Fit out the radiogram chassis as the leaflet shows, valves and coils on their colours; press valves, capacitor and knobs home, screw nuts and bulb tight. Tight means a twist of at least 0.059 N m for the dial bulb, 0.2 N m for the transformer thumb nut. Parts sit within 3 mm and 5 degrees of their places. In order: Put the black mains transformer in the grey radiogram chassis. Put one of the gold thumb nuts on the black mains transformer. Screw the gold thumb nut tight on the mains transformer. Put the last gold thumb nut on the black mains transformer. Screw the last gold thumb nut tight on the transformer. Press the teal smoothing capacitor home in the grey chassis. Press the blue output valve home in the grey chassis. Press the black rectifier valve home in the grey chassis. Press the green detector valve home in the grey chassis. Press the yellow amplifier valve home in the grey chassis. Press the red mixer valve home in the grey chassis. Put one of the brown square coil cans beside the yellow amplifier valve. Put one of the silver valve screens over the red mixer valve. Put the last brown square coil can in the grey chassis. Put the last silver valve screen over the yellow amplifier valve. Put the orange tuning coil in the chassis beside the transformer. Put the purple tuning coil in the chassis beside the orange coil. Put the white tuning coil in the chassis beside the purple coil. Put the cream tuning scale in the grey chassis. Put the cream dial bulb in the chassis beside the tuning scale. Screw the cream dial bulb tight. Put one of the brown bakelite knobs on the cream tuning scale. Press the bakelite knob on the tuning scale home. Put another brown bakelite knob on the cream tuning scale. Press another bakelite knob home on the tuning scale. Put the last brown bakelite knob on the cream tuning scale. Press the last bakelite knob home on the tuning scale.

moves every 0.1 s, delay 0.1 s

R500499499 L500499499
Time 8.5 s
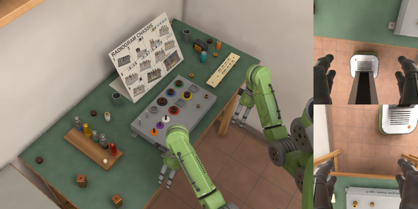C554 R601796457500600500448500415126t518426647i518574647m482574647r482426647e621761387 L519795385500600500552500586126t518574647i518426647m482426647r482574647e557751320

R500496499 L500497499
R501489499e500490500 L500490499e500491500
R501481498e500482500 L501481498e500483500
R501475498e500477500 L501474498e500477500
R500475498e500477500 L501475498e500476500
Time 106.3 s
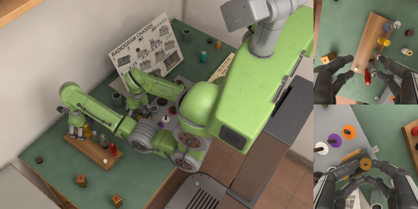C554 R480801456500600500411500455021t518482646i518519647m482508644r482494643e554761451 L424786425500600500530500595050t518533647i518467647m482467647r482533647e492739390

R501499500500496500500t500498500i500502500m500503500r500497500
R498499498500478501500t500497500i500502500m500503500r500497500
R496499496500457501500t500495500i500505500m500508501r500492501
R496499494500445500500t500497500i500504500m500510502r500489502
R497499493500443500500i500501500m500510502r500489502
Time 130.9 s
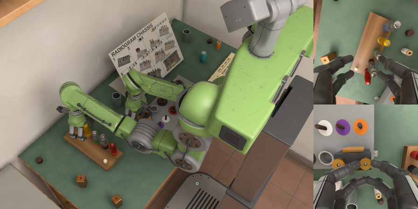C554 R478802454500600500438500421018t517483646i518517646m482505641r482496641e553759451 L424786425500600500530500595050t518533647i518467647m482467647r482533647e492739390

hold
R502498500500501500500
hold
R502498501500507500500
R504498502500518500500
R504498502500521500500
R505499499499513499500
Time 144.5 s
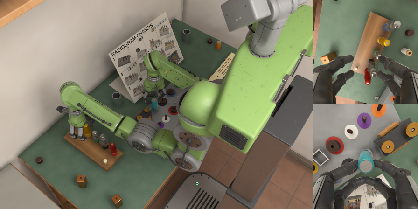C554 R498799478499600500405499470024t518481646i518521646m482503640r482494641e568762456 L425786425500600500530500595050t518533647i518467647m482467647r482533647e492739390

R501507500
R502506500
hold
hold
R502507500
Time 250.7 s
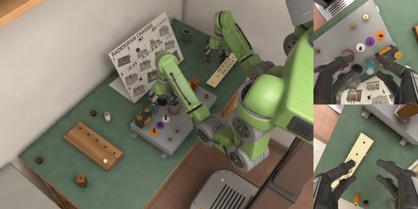C554 R577795540500600500400500504042t518471646i518529647m482529646r482471647e617756478 L503783457496600500408496462046t519531647i518469647m482469647r482531647e552749400

L457509462501483504500
L457508462501483504500
L457508462501483504500
L457508461501483503500
L457509462502483503500
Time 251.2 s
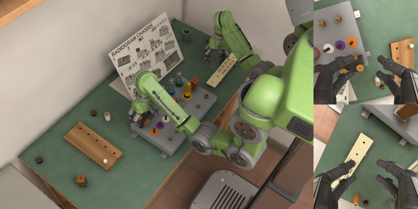C554 R577795540500600500400500504042t518471646i518529647m482529646r482471647e617756478 L481787437491600500424493436046t519531647i518469647m482469647r482531647e545754395

L457509462502483504500
L457509462502484504500
L457508462502483504500
L457508462502483504500
L457508462503483504500
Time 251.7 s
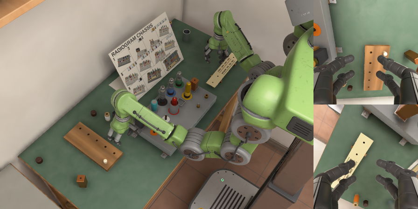C554 R577795540500600500400500504042t518471646i518529647m482529646r482471647e617756478 L459792418486599500446493416046t519531647i518469647m482469647r482531647e535756390

L457509462503484504500
L457509462503484504500
L457509462503483504500
L458508463503483504500
L459508464503484504500
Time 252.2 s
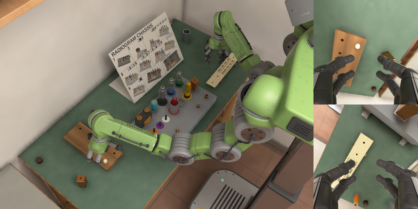C554 R577795540500600500400500504042t518471646i518529647m482529646r482471647e617756478 L437797398481598501473495404046t519531647i518469647m482469647r482531647e522752384

L462508467503486504500
L467510472503487503500
L475516479503490503500
L484520486502493503500
L493520492
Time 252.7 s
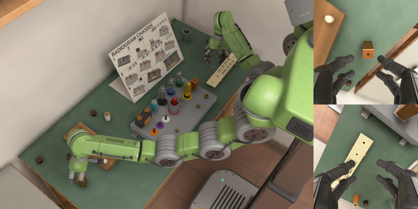C554 R577795540500600500400500504042t518471646i518529647m482529646r482471647e617756478 L421803384478597501494499400046t519531647i518469647m482469647r482531647e512746379

L498514498
L501507501500500501500
hold
hold
hold
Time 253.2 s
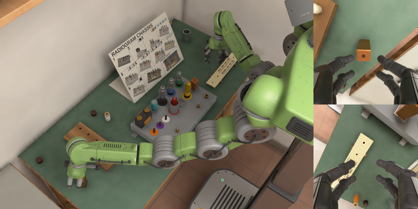C554 R577795540500600500400500504042t518471646i518529647m482529646r482471647e617756478 L418809382476597501497500400046t519531647i518469647m482469647r482531647e511746378

L501499500
hold
L500503502
L499509505500501500500
L499513505
L500512502
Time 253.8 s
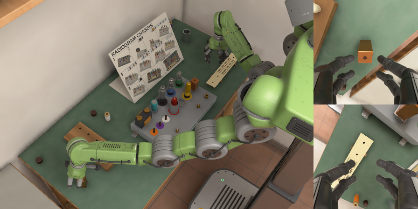C554 R577795540500600500400500504042t518471646i518529647m482529646r482471647e617756478 L418813383476597501496500400046t519531647i518469647m482469647r482531647e510745379

L501508500
hold
hold
L502499500
hold
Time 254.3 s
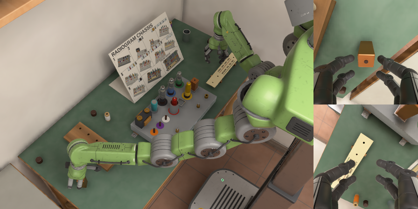C554 R577795540500600500400500504042t518471646i518529647m482529646r482471647e617756478 L418815383476597501496500400046t519531647i518469647m482469647r482531647e509745379

hold
hold
L502498500
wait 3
Lt500495500i500504500m500504500r500496500
Lt500490500i500510500m500510500r500490500
Lt500488500i500512500m500512500r500488500
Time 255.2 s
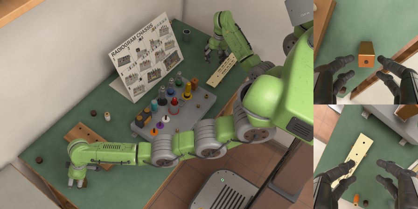C554 R577795540500600500400500504042t518471646i518529647m482529646r482471647e617756478 L418815383476597501496500400041t519528647i518471647m482471647r482529647e510745379

Lt500494500i500505500m500507500r500495500
Lt500499500m500505500r500495500
Lt500490496i500513495m500511496r500489496
Lt500479492i500529488m500525489r500474489
Lt500473487i500538481m500531482r500468482
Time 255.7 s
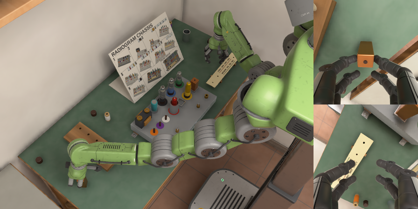C554 R577795540500600500400500504042t518471646i518529647m482529646r482471647e617756478 L418815383476597501496500400027t519521647i518477646m482486645r482514645e510745379

L502492501500501500500t500476489i500535484m500519489r500480489
L505471503500502500500t500479491i500530487m500512494r500488494
L510453507499504500500t500482493i500527489m500508497r500492496
L519449516498509499500t500484493i500525490m500506497r500493497
L528457524498514497500t500484494i500523491m500505498r500495498
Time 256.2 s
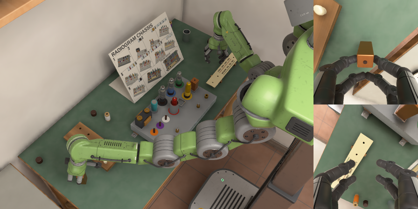C554 R577795540501600500400501504042t518471646i518529647m482529646r482471647e617756478 L420803385476597501492499400026t519520646i518478646m482494641r482505641e513747380

L534467530498517496500t500485494i500522492
L536476533497519496500m500505498r500496498
L537481534497520496500m500504498
L538482534498520496500i500521492
L538481533499520496500t500486494r500496498
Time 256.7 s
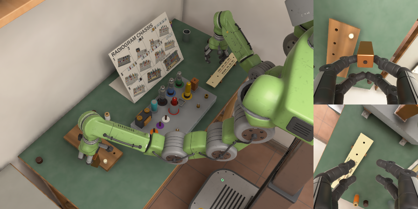C554 R577795540501600500400501504042t518471646i518529647m482529646r482471647e617756478 L437789401481598504462496408026t519520646i518478646m482494641r482506642e522750386

L538481533499520496500t500486495
L538482533498520496500i500522492
L538483533499520497500t500485495i500523492m500505498r500495498
L538483533499520497500
L538484533499520497500
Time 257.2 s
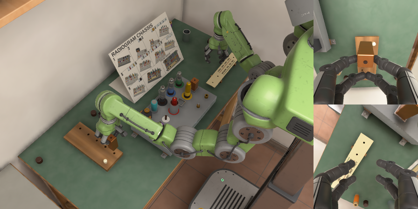C554 R577795540500600500400500504042t518471646i518529647m482529646r482471647e617756478 L455780418487599507432496426026t519520647i518478646m482494641r482506642e531749392

L538485533500520497500i500521492m500504498r500496498
L538487533500520497500t500485495i500520493m500503499r500497499
L538488532500520497500
L537489532500520497500t500486495i500519493m500502499r500498499
L537489532501520497500t500487495i500518494m500501499r500499499
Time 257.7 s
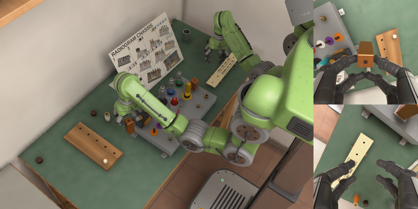C554 R577795540500600500400500504042t518471646i518529647m482529646r482471647e617756478 L474773436494599510411499454026t519520647i518478647m482493642r482506642e539744396

L537490532502520498500t499488496i500517495m500501500r500499500
L537491531502520498500m500501500r500499500
L538492531502520498500i500517494
L538493531502520498500m500501500r500499500
L537494531502520499500t501489496i500516495m500500499r500500499
